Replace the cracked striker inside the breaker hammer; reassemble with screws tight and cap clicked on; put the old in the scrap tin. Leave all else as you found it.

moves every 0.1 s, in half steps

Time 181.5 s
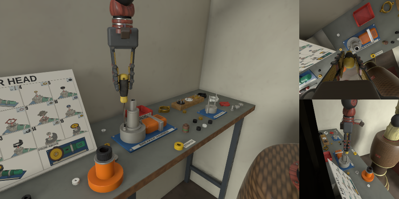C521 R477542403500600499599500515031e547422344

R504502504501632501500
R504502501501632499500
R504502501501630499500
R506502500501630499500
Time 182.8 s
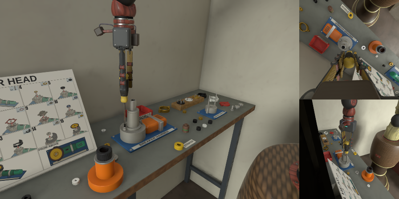C521 R477542404499600500491500400031e548422344

R503484500501492499500
R501482499501450499500
R501488499501404501500
R501494499499378501500
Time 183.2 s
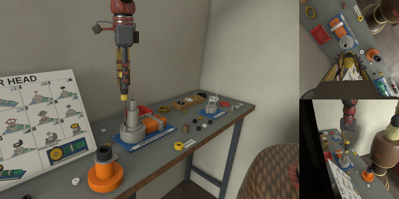C521 R477540404500600500533501406031e548421343

R500496500500372500500
R500496500500372500500
R499496499500372500500
R500496497500372500500
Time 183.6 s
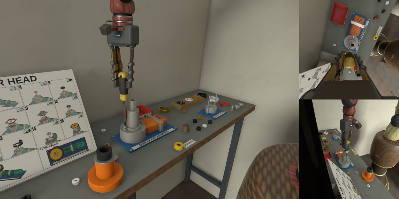C521 R477540404500600500590500456031e548421343

R500496497500372500500
R503496497500372500500
R503496497500372500500
R503496497500372500500
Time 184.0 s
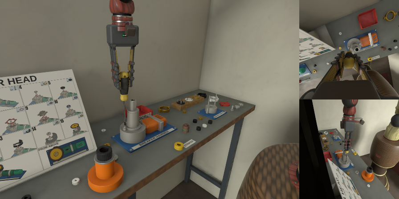C521 R477540403500600500586500551031e548421343

R503496497500372500500
R504498499500372500500
R504498499499372501500
R504498499500372500500
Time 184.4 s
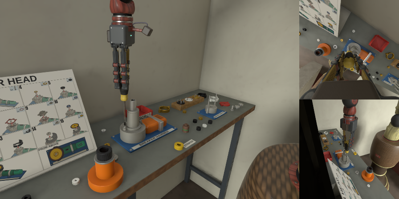C521 R477540403500600500515500599031e548421343

R504496499500372500500
R506496497500370500500
R506496500500370500500
R506496500501372501500
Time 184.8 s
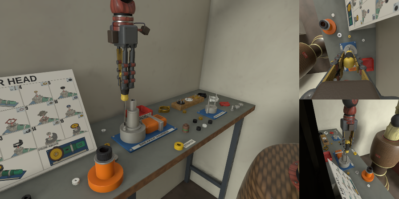C521 R477540403500600500432500573031e548421343

R504496501501372501500
R504496501500372500500
R504498501500380500500
R503508500500422500500
